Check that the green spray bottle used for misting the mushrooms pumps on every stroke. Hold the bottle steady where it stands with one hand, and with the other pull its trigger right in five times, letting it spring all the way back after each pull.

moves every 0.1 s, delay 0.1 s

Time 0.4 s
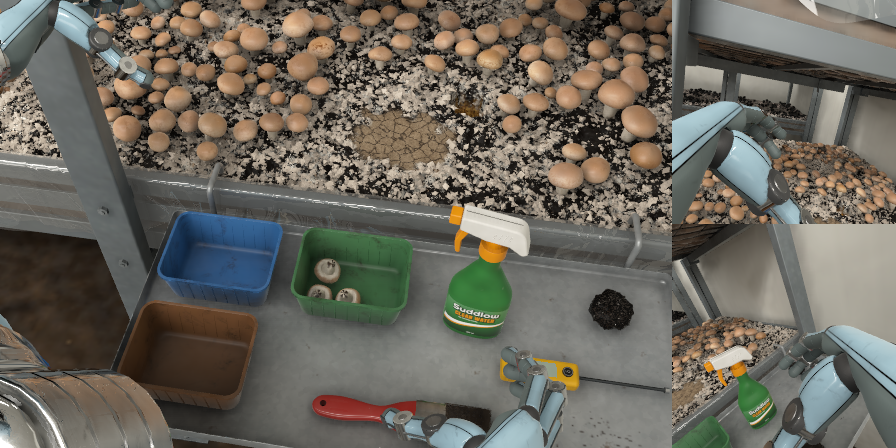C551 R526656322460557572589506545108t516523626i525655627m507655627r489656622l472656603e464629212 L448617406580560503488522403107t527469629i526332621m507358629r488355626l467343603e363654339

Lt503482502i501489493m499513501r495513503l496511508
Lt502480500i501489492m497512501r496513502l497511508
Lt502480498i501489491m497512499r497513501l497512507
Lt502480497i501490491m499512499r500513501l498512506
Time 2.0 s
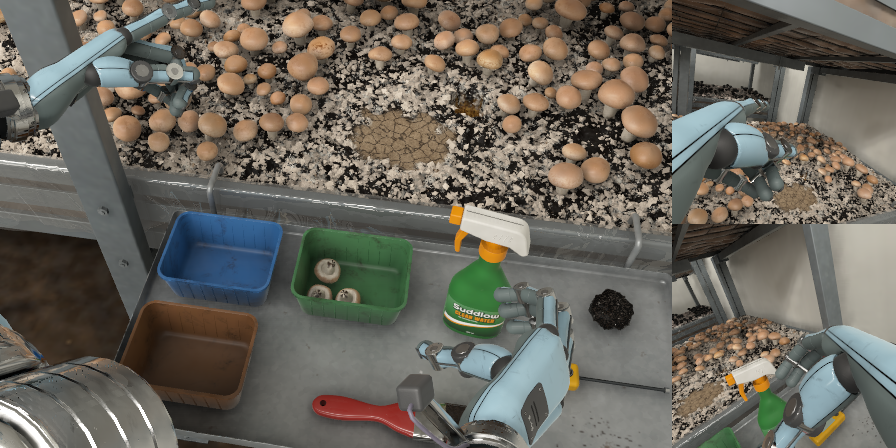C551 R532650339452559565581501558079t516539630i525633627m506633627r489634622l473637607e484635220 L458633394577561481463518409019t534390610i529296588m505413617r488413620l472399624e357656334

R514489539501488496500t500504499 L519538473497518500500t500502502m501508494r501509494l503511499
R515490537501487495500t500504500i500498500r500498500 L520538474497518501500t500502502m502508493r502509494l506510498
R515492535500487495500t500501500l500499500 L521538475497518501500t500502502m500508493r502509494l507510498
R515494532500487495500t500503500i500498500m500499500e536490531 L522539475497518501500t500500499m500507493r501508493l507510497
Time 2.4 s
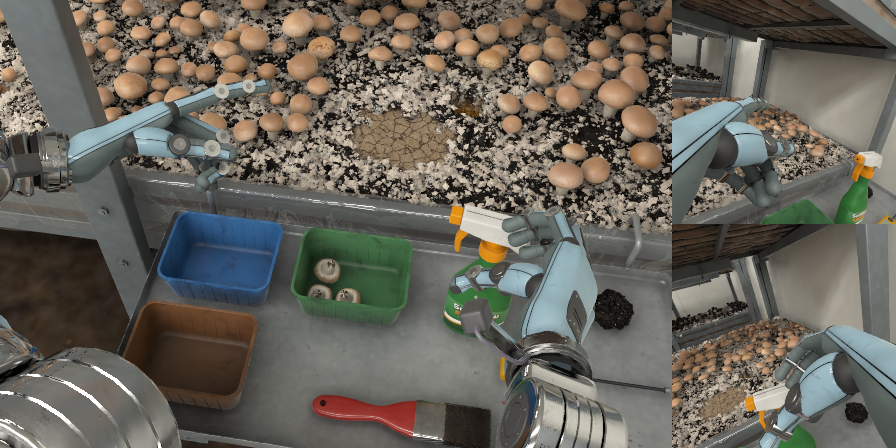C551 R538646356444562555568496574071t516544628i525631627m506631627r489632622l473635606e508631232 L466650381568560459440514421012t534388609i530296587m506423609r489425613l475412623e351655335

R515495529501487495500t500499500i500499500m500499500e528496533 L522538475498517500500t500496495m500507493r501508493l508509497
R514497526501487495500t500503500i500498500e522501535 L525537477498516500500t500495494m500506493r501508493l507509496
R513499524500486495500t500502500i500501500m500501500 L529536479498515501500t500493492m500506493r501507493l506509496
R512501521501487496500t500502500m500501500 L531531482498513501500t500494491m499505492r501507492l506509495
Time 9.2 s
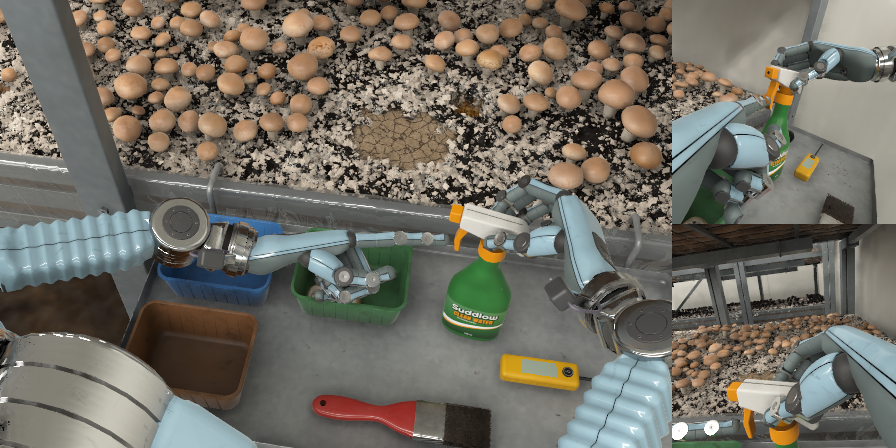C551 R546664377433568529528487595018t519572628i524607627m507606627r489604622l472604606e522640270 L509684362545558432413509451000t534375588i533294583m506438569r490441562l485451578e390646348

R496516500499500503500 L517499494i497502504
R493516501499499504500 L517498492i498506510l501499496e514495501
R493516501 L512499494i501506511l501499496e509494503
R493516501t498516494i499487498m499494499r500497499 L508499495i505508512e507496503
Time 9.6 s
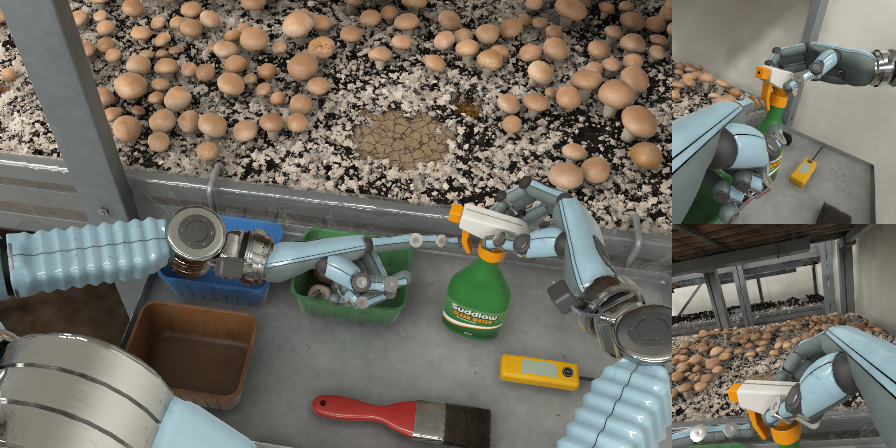C551 R546664377430565530529487595018t519572628i524607627m507606626r489604622l472604606e521641271 L514684360547558433415510448000t534375588i523296587m506438569r490441562l484450574e393645347

Li509506510l501499496
Li509504507l501499496
R495515501 L502498497i510500501
R497514500498500498500 L496499500i510497496l501499496
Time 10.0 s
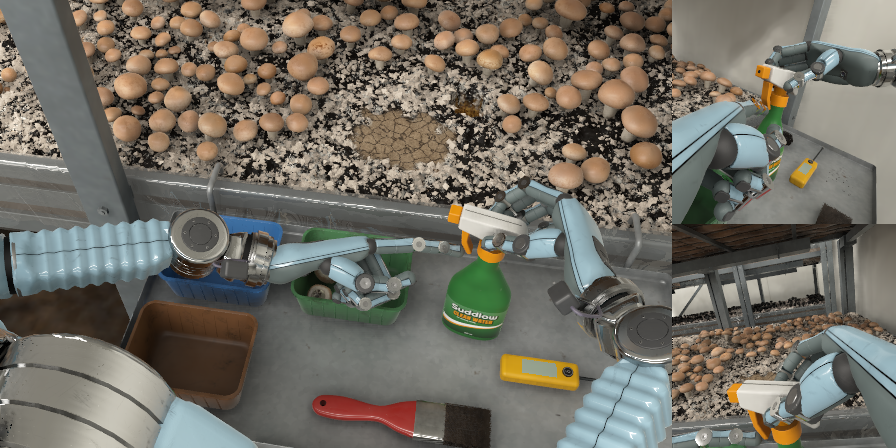C551 R545664377430565530529487595018t519572628i525607627m506606626r489604622l472604606e521641271 L514684360547557433415509448000t534375588i524299592m506438569r490441562l483450571e393645347

R499513500497500496500 L489500504i511495491
R499513499497500496500 L487499505i510497494l501499496
R499513499 L489498504i510498495l501499496
L494500504i503498495l501499497
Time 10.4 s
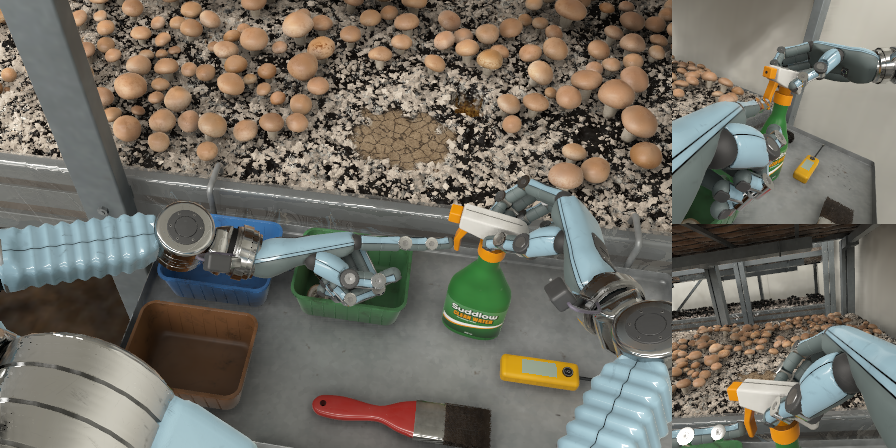C551 R546664377432568529528487595018t519572628i525607627m506606627r489604622l472604606e522640270 L509684362546558432414509450000t534375588i534296587m506438569r490441562l482449568e390646348

L500501502i497497494l501498497
R499514500 L508501498i494497494l501498497
R498514500499500500500 L514500495i495497494l501498497
R496515501499500502500 L517499494l501498497
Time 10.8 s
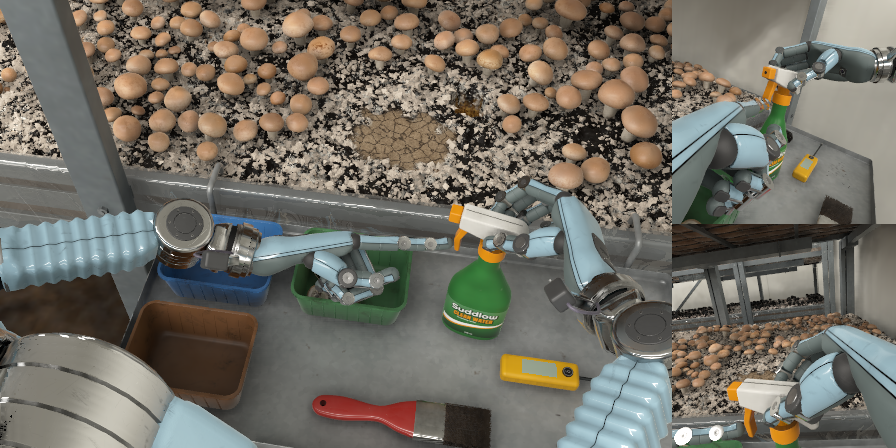C551 R546664377432568530528487595018t519572628i525607627m506606627r489604622l472604606e522640270 L510684362545558432413509451000t534375588i531295586m506438569r490441562l481447564e390646348

R493516501499499504500 L517499492i500497494l501498497e514494501
L512499494i504497495l501498497e509493503
R493515501 L507498496i509498495l501498497
Li511498495l501498497
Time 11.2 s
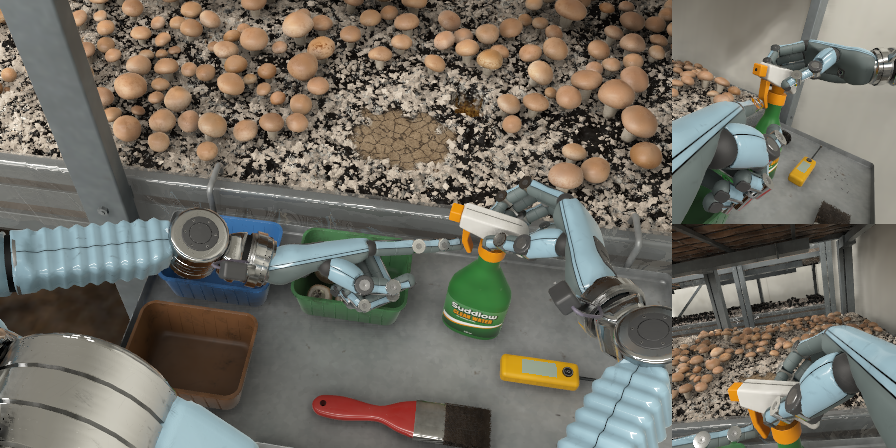C551 R546665377430565530529487595018t519572628i525608627m506606626r489604622l472604606e521641271 L514685360546558433415509449000t534375588i524292581m506438569r490441562l481445561e393645348

R493515500 Ll500498497
R494515500 L503496499i511498495l500498497
R496514499498499497500 L496497503i511498495l500498497
R498513499497499496500 L489497506
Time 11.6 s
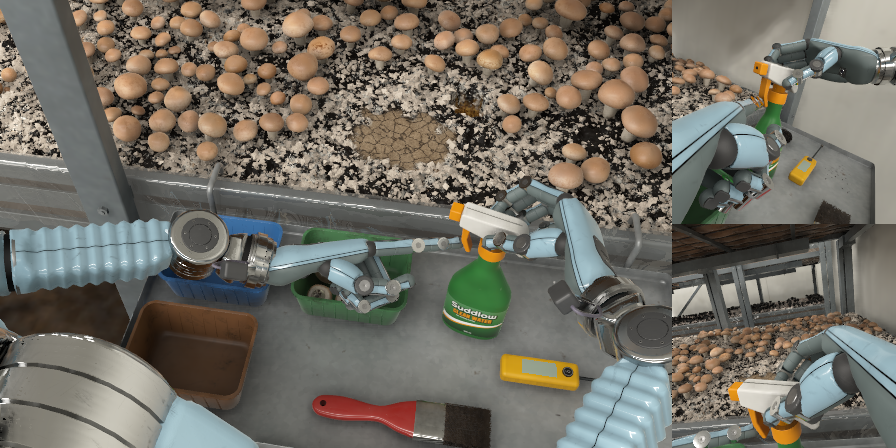C551 R546665377430565530529487595018t520573628i525608627m506605626r489603622l472604606e521641271 L514685360546557433415508448000t534375588i525291579m506438569r490441562l480443558e393644348

R499513499497499497500 L487497506i510499496
R500513499498500498500 L489499505i508500498
L494502504i500500501
L500501501i495500501
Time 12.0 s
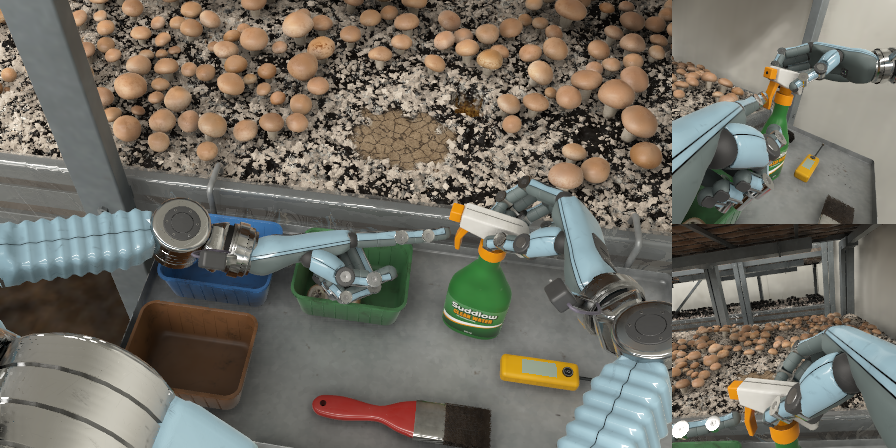C551 R546665377433568530528487595018t520572628i525608627m506606626r489603622l472604606e522640270 L508684363545558432414509450000t534375588i537291578m506438569r490441562l479442557e388645349

R499513499 L508501498i493501502
R498514500499499501500 L514500496i495502505
R495515500499499502500 L517500493i497503505
R492515501499500503500 L516499492i498505510e513495501
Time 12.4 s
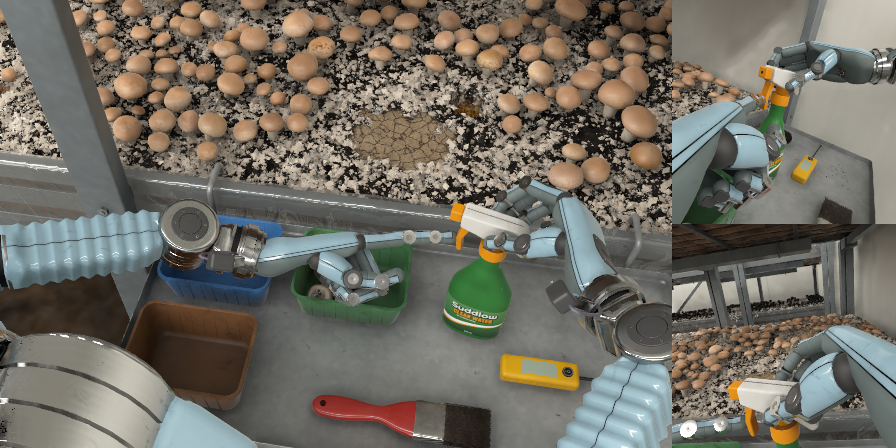C551 R546665377432566530528486595018t520573628i525608627m506606626r489603622l472604606e522640271 L511684361545558432414510451000t534375588i529292580m506438569r490441562l479442557e391645349

L512499493i500506511e509494504
R493515501 Li504507513
R493515501 Li509508513
Li509507511
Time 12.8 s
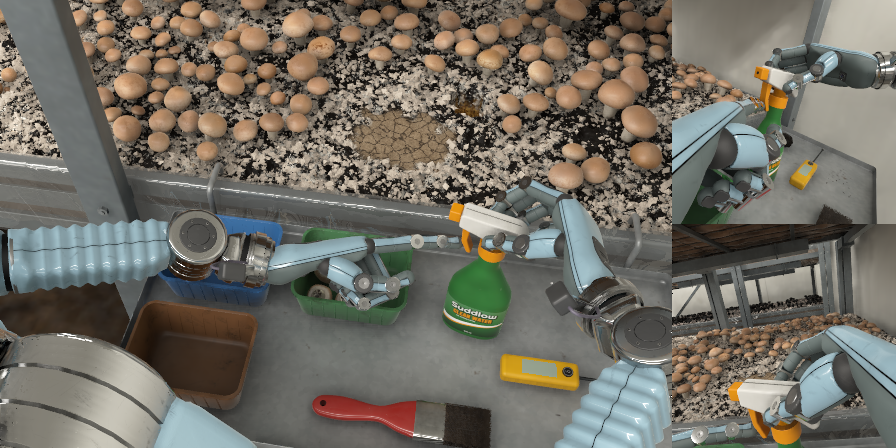C551 R546665377431565531530487595018t520572628i525608627m506605626r489603622l472604606e521641270 L514684360548557434416510447000t534375588i523296587m506438569r490441562l479442557e393644348

Li509505508
L504498496i509503505
Li510501501
R492516501498499502500 L505498494i510499498
R491516501499499503500 L505498493i510498495
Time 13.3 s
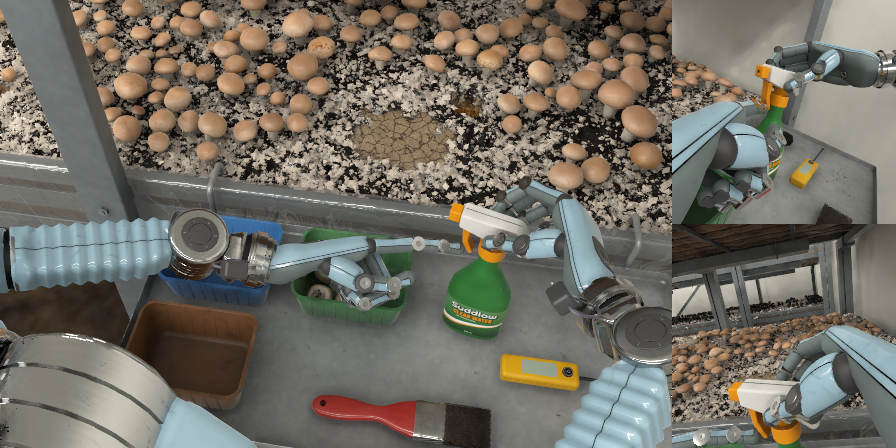C551 R546665377431565531530487595018t520572628i525608627m506606626r489603622l472604606e521641271 L514684360548557433415509447000t534375588i525298590m506438569r490441562l479442557e393644349

Li511497494
R491516501 Li511497494
L505496496i510498495
hold
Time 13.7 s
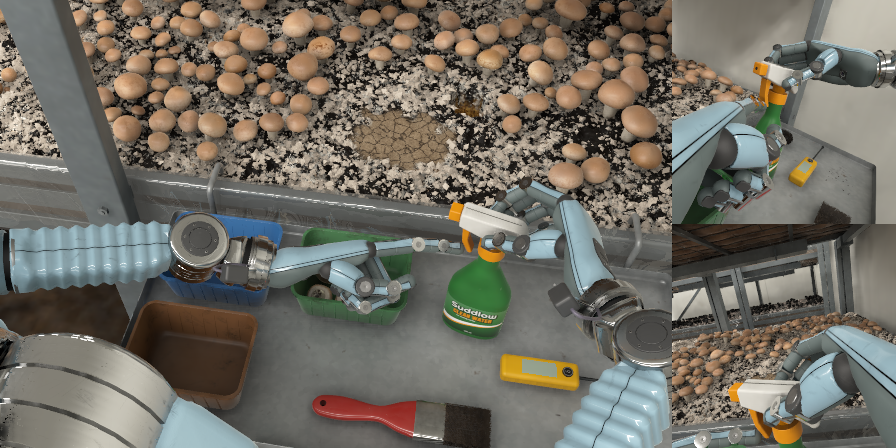C551 R545665377429563532530486594018t519573628i525608627m506606626r489603622l472604606e521642271 L514685359547557433416508447000t534375588i525295585m506438569r490441562l479442557e393644349

L504495498i510500499
R495514500497498497500 L497496502i510500501e499495506
R498512499496499494500 L489497507i509503506
R499512499497499495500e502497495 L487497508i509503506
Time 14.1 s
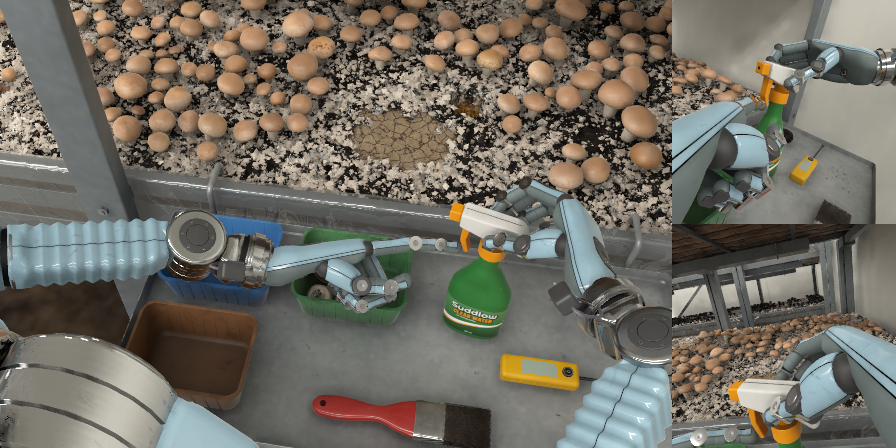C551 R546665377431565530529487595018t520573628i525608627m506606626r489604622l472604606e521641271 L513685361547557433415508448000t534375588i527295586m506438569r490441562l479442557e392644350

R499513498498499497500e501499497 L489498505i509503506
R500513499 L494500503i505502503
L498501502i497499498
R498513499498500500500 L506500498i494497495
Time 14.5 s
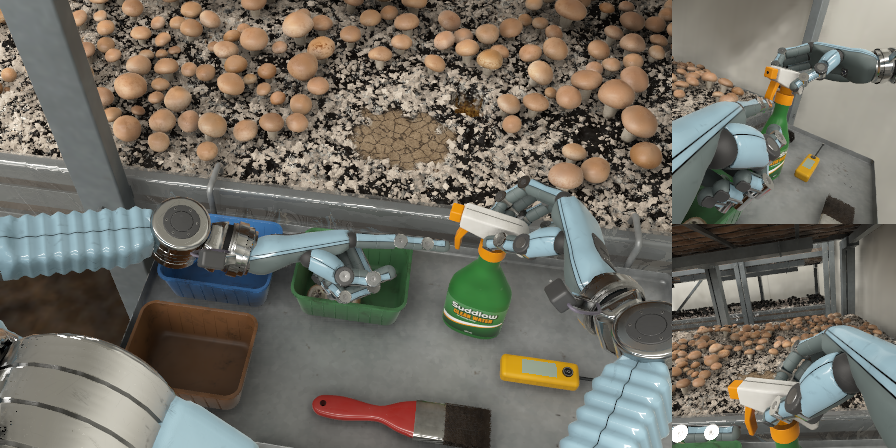C551 R546665377432568529528487595018t520573628i525608627m506606626r489604622l472604606e522640270 L508684363545558432413509451000t534375588i536299592m506438569r490441562l479442557e388644351

R497514500499500501500 L513500495
R494515501500500503500 L517500492i497499498
R490516501499500505500 L518499490i497499498
R491516501499499503500 L513499494i498498496
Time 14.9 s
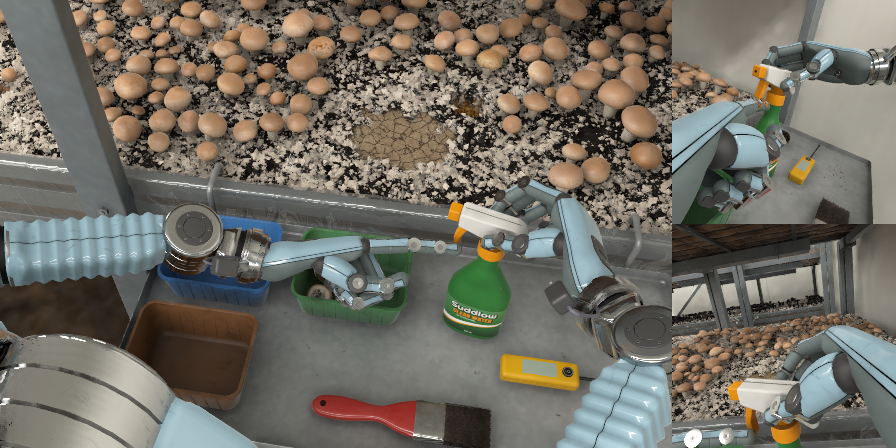C551 R544665377429564531529487595018t520573628i525608627m506606626r489604622l472604606e521641270 L514684359545558432413510451000t534375588i529296588m506438569r490441562l479442557e393643349

L505501500i499499499
Li501500500
R496515499 L500500501
R496515499
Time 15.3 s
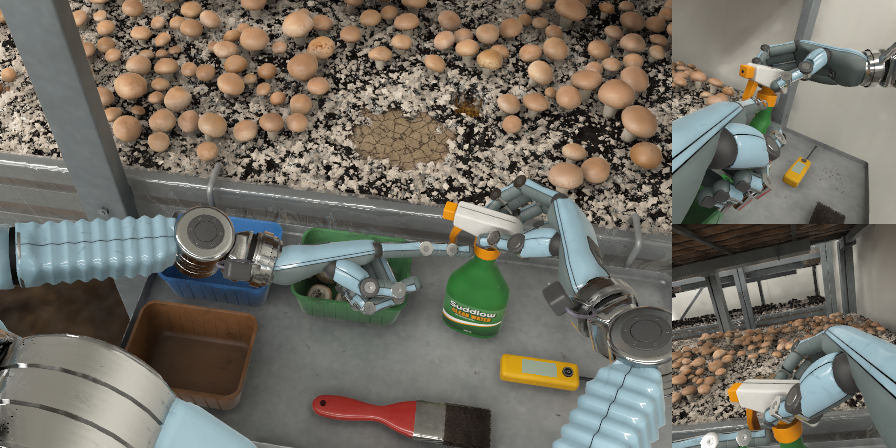C551 R544665378429563531529486595018t520573628i525608627m506606626r489604622l472604606e521641271 L515684358545558432413509451000t534375588i529295586m506438569r490441562l479442557e394643349

hold
R497515499 L499501502
R499515498497500499500 L489502505500502500500
R501514498497500497500 L478502509499504500500
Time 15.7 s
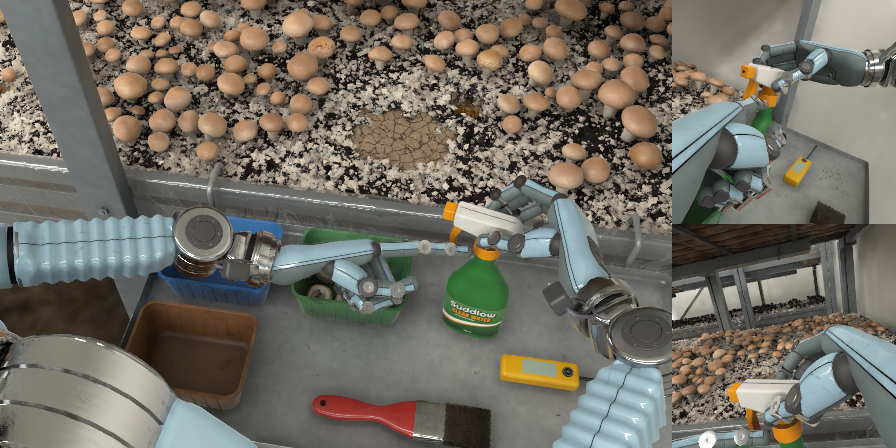C551 R545665377429564531529486595018t520573628i525608627m506606626r489604622l472604606e521641270 L513684359544559432413509452000t534375588i529296587m506438569r490441562l479442557e392643350

R501512498497499495500 L476502515499506500500
R502512498497499495500 L481502518500507500500
R501512499497500497500 L492502519500506500500
L500501517500505500500
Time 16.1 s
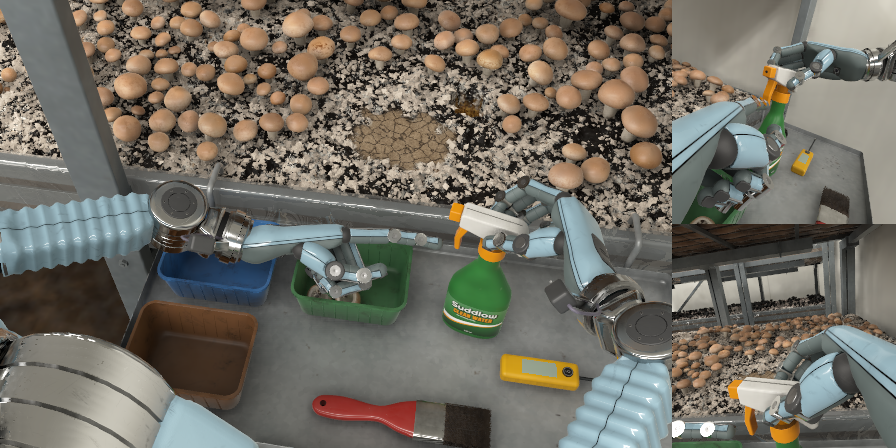C551 R546665377433568529528487595018t520573628i525608627m506606627r489604622l472604606e522640270 L505684366538558428409510460000t534375588i529296587m506438569r490441562l479442557e391643351

L502501510
L502501503
hold
hold
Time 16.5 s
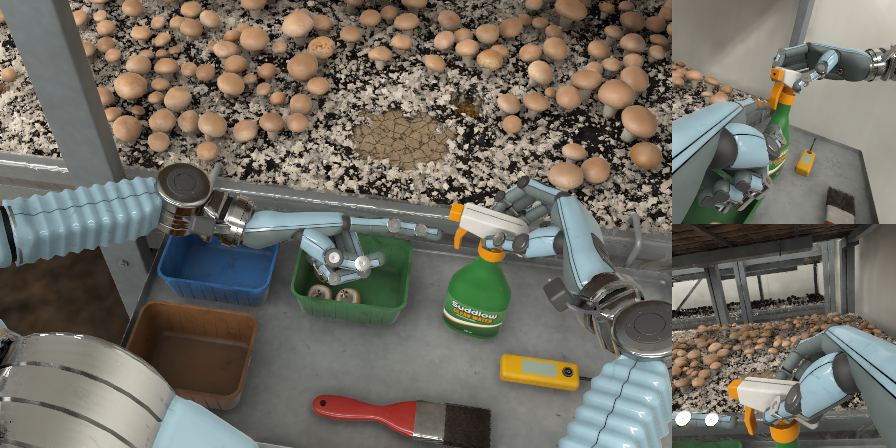C551 R546665377433568529528487595018t520573628i525608627m506606627r489604622l472604606e522640270 L505684368536558427408510462000t534375588i529296587m506438569r490441562l479442557e394641352

hold
hold
L505500499e503496502
L509500497e506495502
R499512499499500500500 L511500496e508496501
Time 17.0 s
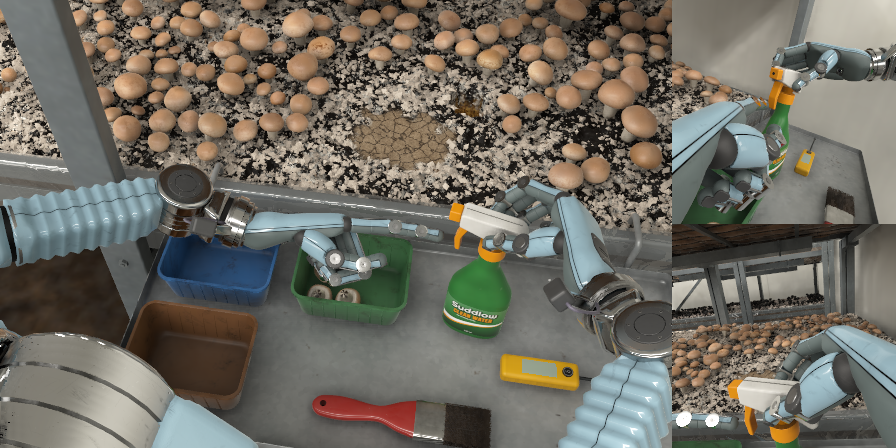C551 R546665377433568529528487595018t520573628i525608627m506606627r489604622l472604606e522639270 L506684368536558427408510462000t534375588i529296587m506438569r490441562l479442557e395640352

R497513499499500501500 L513500494e509496500
R495514500500500502500 L515500492e510495500
R493515501500499503500 L516498490i501501501e511495500
R492515501499499503500 L512498491i504501502
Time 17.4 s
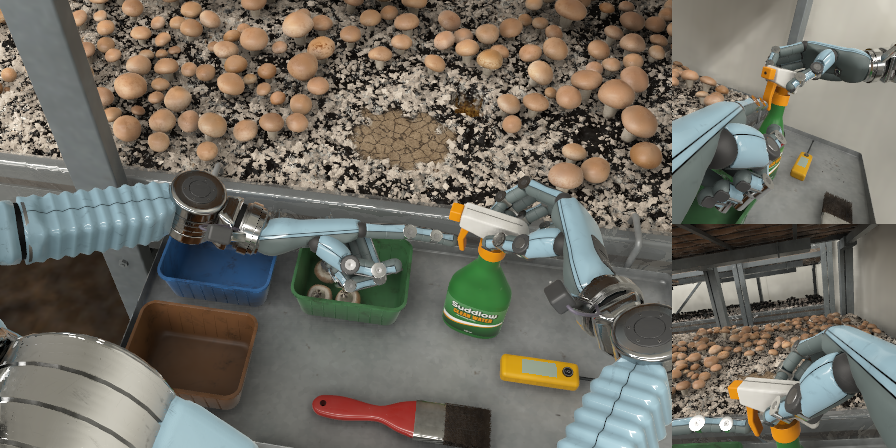C551 R546665377431566531529486595018t520573628i525608627m506606627r489604622l472604606e522640270 L510684365537558427408510461000t534375588i527295586m506438569r490441562l479442557e398639352

L507498494i509502502
Li510501502
R493514501
R493514501498499499500 L503497497i510500501
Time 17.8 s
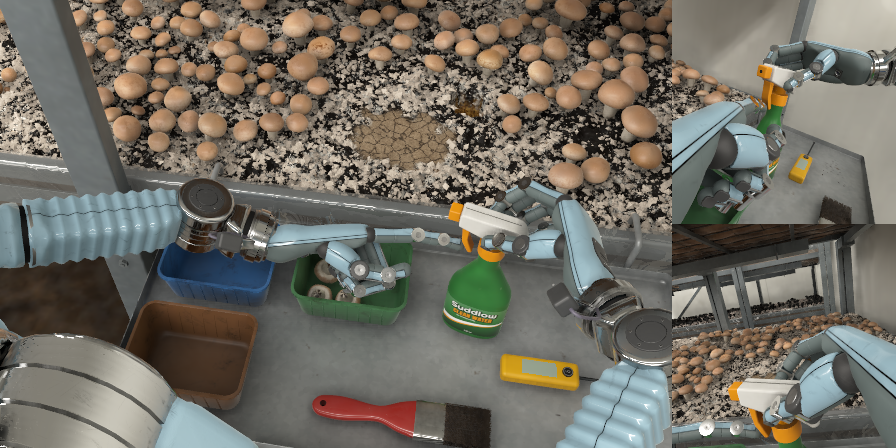C551 R545665377430564531530486595018t520573628i525608627m506606626r489604622l472604606e521641271 L512685364539558428409509459000t534375588i525296587m506438569r490441562l479442557e398639352

R496513500498499497500 L497498501i510500500
R499512499497499496500 L490498506i510500499e496493508
R499512499497499496500 L485498508i510499497e490495509
R499512498497500497500 L484498507501504500500i510498495
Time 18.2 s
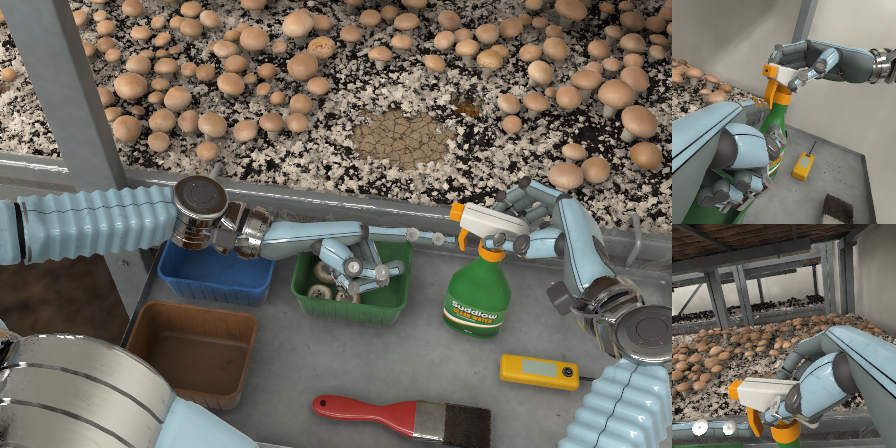C551 R546665377431566530528487595018t520573628i525608627m506606626r489604622l472604606e522640271 L510685366538558428409509459000t534375588i528296588m506438569r490441562l479442557e396638353

R500512498 L483501507i501499497
L486501506i495500501
L492501504i493501502
hold
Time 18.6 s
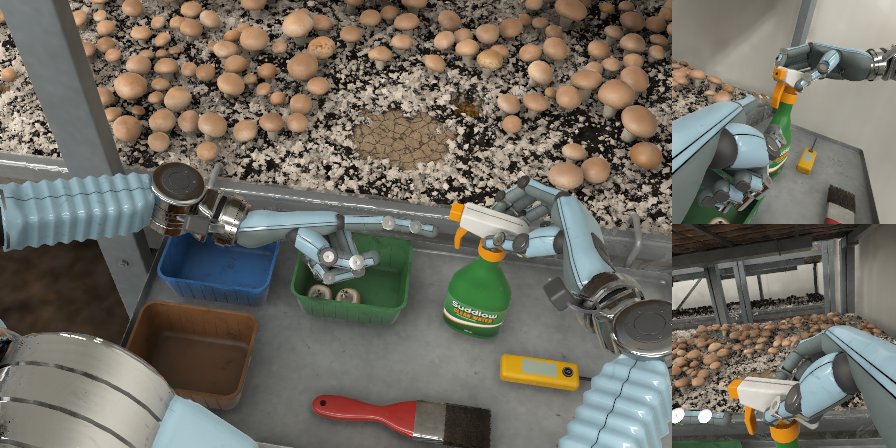C551 R546665377433568529528487595018t520573628i525608627m506606627r489604622l472604606e522639270 L502684369536558427408509462000t534375588i533295585m506438569r490441562l479442557e390638356

L501500501i497501501
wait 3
L501501500
hold
L501501500
hold
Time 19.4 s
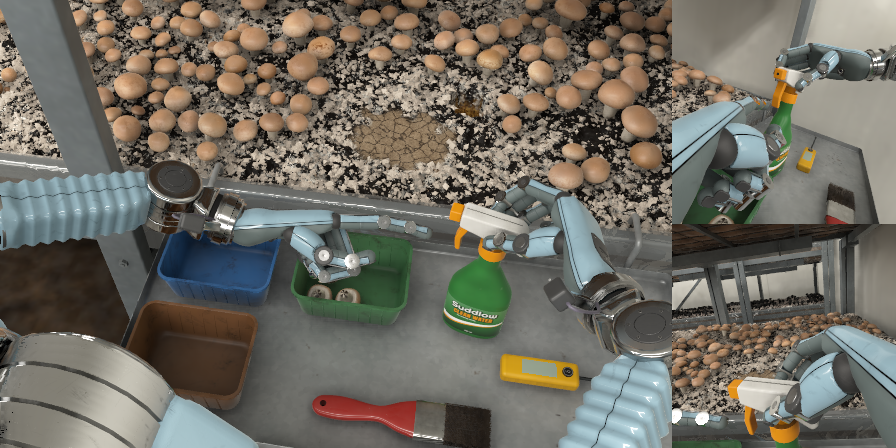C551 R546665377433568529528487595018t520573628i525608627m506606627r489604622l472604606e522639270 L502684369536558427408509462000t534375588i529296587m506438569r490441562l479442557e390638356

hold
R500510498t498512496i499490498m500495499r500498500 L497500501
R500508498t499504499i500496500m500498500r500499500 L491500501
R500506499t500499500i500501500m500501500r500501500l500501500 L486499500
R500504499499500499500t500498499i500503500m500503500r500503500l500504500 L483497500
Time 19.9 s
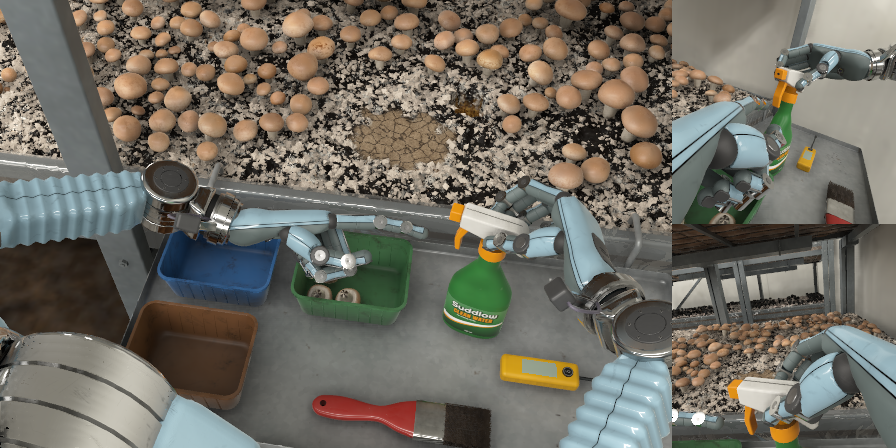C551 R546665377433568529528488595019t520572628i525608627m506606627r489604622l472604606e522639270 L500684369536558427408509462000t534375588i529296587m506438569r490441562l479442557e387639357

R499501499t500497499i500505500m500505500r500505500l500506500 L481497500
R499497499t498487500i500517500m500512501r500515501l501518500 L480496499
R499491499t497483500i499518500m500518500r500515501l500520501 L480495498
R500485499t496483501i499511500m500514500r500514500l500517500 L481495498
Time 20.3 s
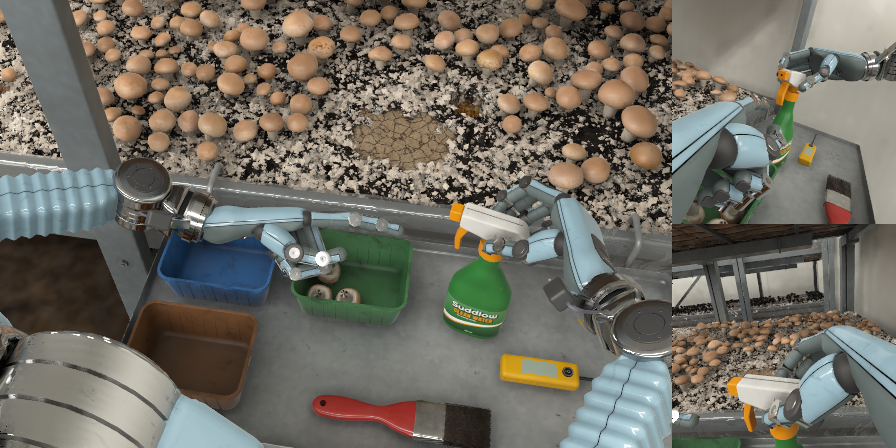C551 R546665377433569528528488595037t520565628i525620627m506615628r489614623l473616607e523639269 L491682369536558427408509462000t534375588i529296587m506438569r490441562l479442557e374639358

R500477497t498492501i500502500m500507499r500509499 L482494498
R499468495t499499499i500498500m500501500r500505499 L482493498e479495504
R498462488t500502498 L482492497e479494504
R498459481 L482492496e480495502
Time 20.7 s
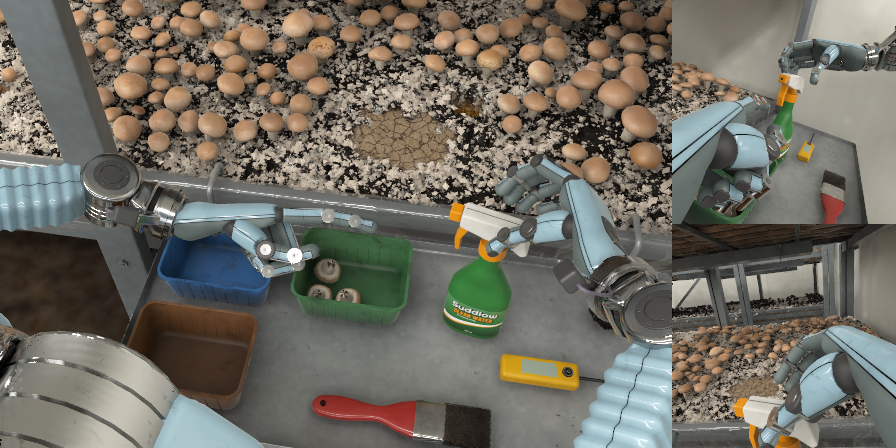C551 R546655375433569528528488595058t517552629i525626627m506626627r489625623l472628606e525635266 L484680368536558427408509462000t534375588i529296587m506438569r490441562l479442557e367638359

R497466476 L485493496
R497475475 L488493497
R497485478 L491494498
R498492483 L494496498
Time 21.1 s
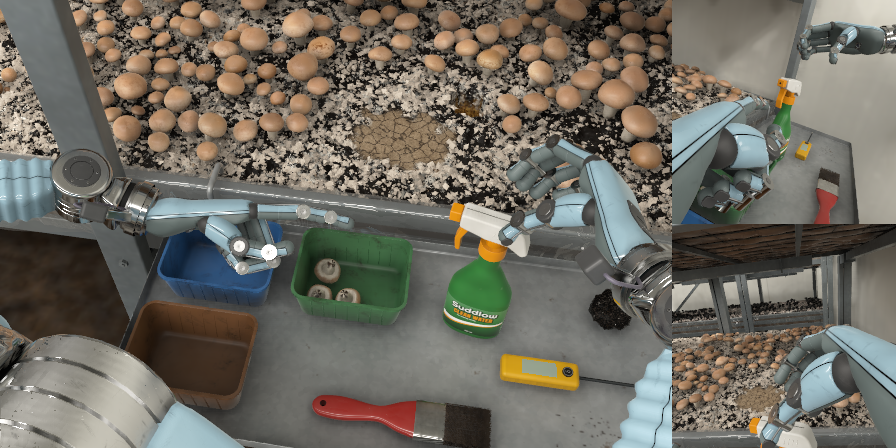C551 R545639365434569528528488595057t517553628i525626627m506626627r489626622l472629606e526628253 L476676367536558427408509462000t534375588i529296587m506438569r490441562l479442557e358636360

R499497491 L497498499
hold
hold
hold
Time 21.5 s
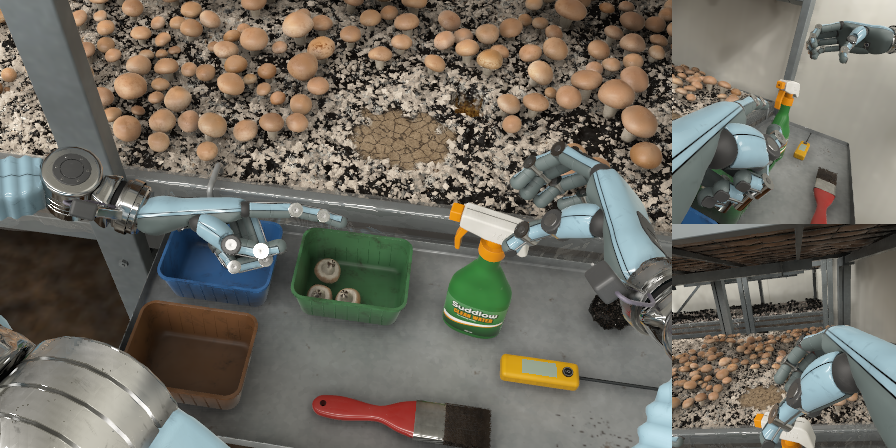C551 R544638361433569528528488595057t517553628i525626627m506626627r489626622l472629606e525628252 L475676366536558427408509462000t534375588i529296587m506438569r490441562l479442557e357635360

hold
L499500499
L498499499
hold
hold
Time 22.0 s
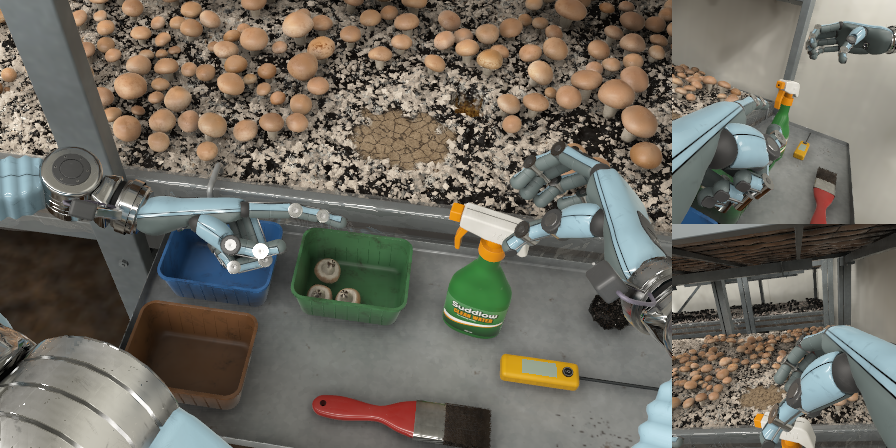C551 R544638361433569528528488595057t517553628i525626627m506626627r489626622l472629606e525628252 L475676366536558427408509462000t534375588i529296587m506438569r490441562l479442557e357635360

hold
hold
hold
hold
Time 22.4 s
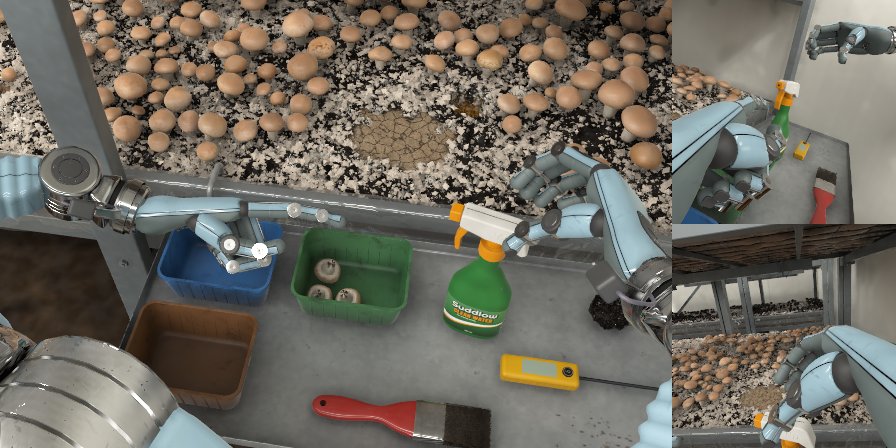C551 R544638361433569528528488595057t517553628i525626627m506626627r489626622l472629606e525628252 L475675366536558427408509462000t534375588i529296587m506438569r490441562l479442557e357635360

hold
hold
hold
hold
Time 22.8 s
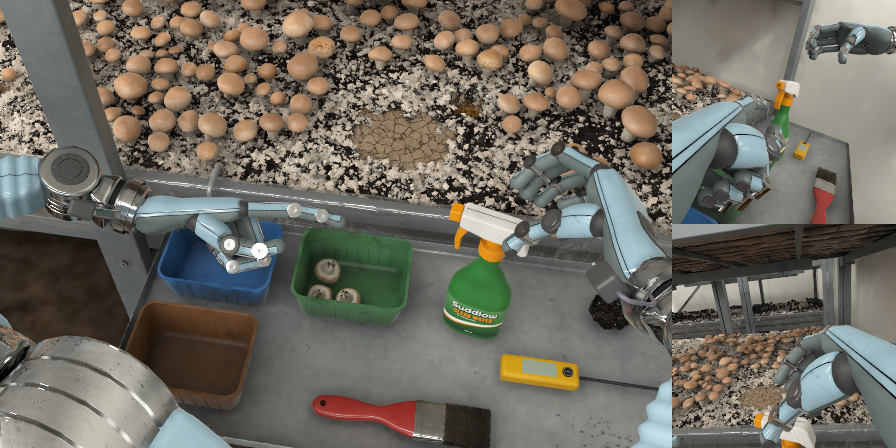C551 R544638361433569528528488595057t517553628i525626627m506626627r489626622l472629606e525628252 L475675366536558427408509462000t534375588i529296587m506438569r490441562l479442557e357635360

done
